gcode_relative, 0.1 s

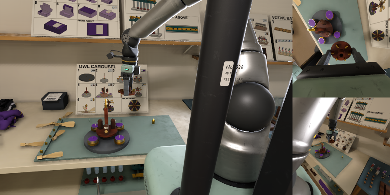R 480 234 1020, 1 5 -100, 96 -28 0, 68. Camera -304 291 1295, 92 -17 -36, -16 -99 4

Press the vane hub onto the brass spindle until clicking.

G91 G1 X-8.7 Y20.8 Z2.3 A-0.7 B0.2 C-0.7 S63.3
